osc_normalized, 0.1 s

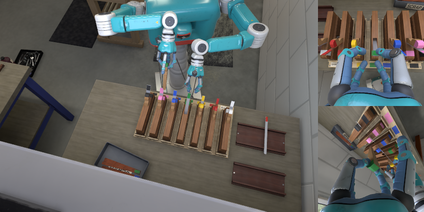R 454 -130 284, 53 -16 -83, 28 96 0, 9, tips 0 -10 121, 76 0 122, 0 12 121, -75 0 122. L 543 -4 187, 63 -19 -75, 28 -85 45, 32, tips 0 24 123, 24 0 123, 0 -21 122, -22 0 123. Base. Camera 1066 -159 1126, -43 -2 -90, 8 99 -7

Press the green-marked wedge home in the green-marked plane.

[0.082, 0.110, -0.018, 0.000, 0.000, 0.000, 1.00, 0.000, 0.000, 0.000, 0.000, 0.000, 0.000, 0.000, 0.000, 0.000, 0.000, 0.000, 0.000, 0.093, 0.110, 0.047, -0.059, 0.036, -0.017, 0.48, 0.000, 0.000, 0.000, 0.000, 0.000, 0.000, 0.000, 0.000, 0.000, 0.000, 0.000, 0.000, 0.000, 0.000, 0.000]
